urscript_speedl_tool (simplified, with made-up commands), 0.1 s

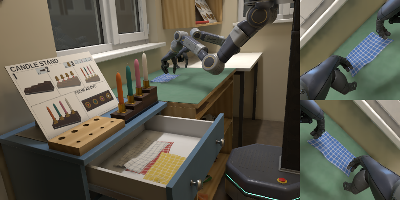R 204 290 1739, 6 100 -2, -93 7 37, 40, tips 15 19 125, 24 74 125, 6 74 125, -10 40 66, -21 40 59. L 108 290 1573, 5 100 -4, 80 -7 -60, 40, tips 15 -19 124, 24 -74 125, 6 -74 126, -10 -40 66, -21 -39 60. Base. Camera 1121, -2 29 96, 100 8 0

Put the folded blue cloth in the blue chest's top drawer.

right: speedl(in_tool([-0.013, 0.155, 0.008, 0.00, 0.00, 0.00]), a=5)
right: rq_move(148)
right: set_thumb([0.000, 0.000, 0.000])
right: set_index([0.000, 0.000, 0.000])
right: set_middle([0.000, 0.000, 0.000])
right: set_ring([0.000, 0.000, 0.000])
right: set_little([0.000, 0.000, 0.000])
left: speedl(in_tool([-0.019, -0.157, 0.008, -0.07, 0.00, -0.12]), a=5)
left: rq_move(150)
left: set_thumb([0.000, 0.000, 0.000])
left: set_index([0.000, 0.000, 0.000])
left: set_middle([0.000, 0.000, 0.000])
left: set_ring([0.000, 0.000, 0.000])
left: set_little([0.000, 0.000, 0.000])
set_base([0.000, 0.000, 0.00])
